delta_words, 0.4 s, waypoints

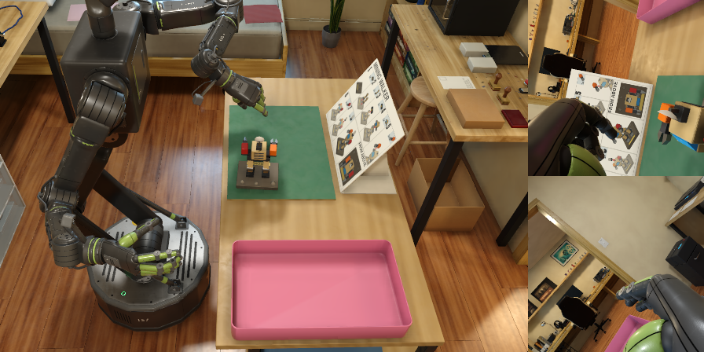R -188 866 637, 85 -4 53, 52 -10 -85, 96, tips 15 -12 123, 21 106 124, 4 106 125, -13 107 122, -28 104 102. L 8 907 1167, 32 86 40, -85 7 53, 41, tips 15 -8 124, 15 -85 125, 6 -44 74, -10 -40 66, -21 -39 59. Base. Camera 1963, 3 72 70, 100 -4 0

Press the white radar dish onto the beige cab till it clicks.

R left 1 up 1 tipaway 0 L left 11 up 4 away 40 cw 12 open 1t500500500i500500500m500500499r500500500l500500500 B500500500
